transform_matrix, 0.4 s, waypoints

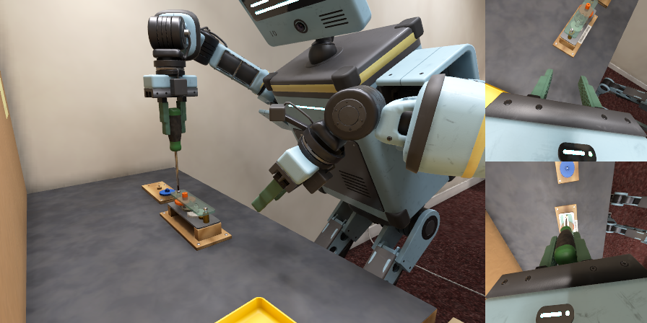R 508 -63 223, 1 -1 -100, -96 -27 -1, 29. L 409 210 125, 32 -58 -75, -87 -49 1, 50. Base. Camera 658 641 322, -41 -88 -25, -91 42 -2
right matrix: 0.265 -0.964 0.014 0.508 -0.964 -0.266 -0.012 -0.063 0.016 -0.011 -1.000 0.223; gripper: 0.029
left matrix: 0.370 -0.871 0.323 0.409 -0.648 -0.491 -0.582 0.210 0.665 0.005 -0.746 0.125; gripper: 0.050
base: 0.000 0.000 0.000

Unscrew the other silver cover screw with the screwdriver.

right matrix: 0.531 -0.847 0.010 0.508 -0.847 -0.531 -0.010 -0.063 0.014 -0.003 -1.000 0.219; gripper: 0.001
